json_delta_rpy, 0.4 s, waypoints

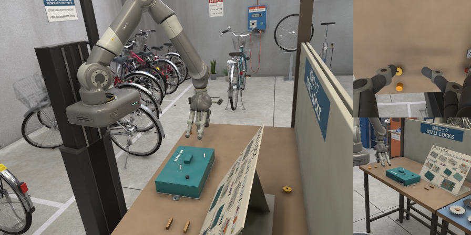R 406 292 65, 0 0 -100, 3 -100 0, 54, tips 0 -46 176, 30 122 160, 0 31 178, -30 122 160. Base. Camera 874 -759 599, -47 80 -38, 88 47 -10

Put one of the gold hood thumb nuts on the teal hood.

{"arm": {"position": {"x": -30.7, "y": 37.9, "z": -14.9}, "rotation": {"roll": 0.2, "pitch": -0.2, "yaw": 12.1}, "grip": 0.21, "thumb": {"thumb_x": 0.0, "thumb_y": 15.5, "thumb_z": -2.4}, "index": {"index_x": 0.0, "index_y": 0.5, "index_z": -1.0}, "middle": {"middle_x": 0.0, "middle_y": -16.5, "middle_z": -5.0}, "ring": {"ring_x": 0.0, "ring_y": 0.5, "ring_z": -1.0}}, "base": {"forward": 0.1, "left": 0.0, "turn_left": 0.0}}
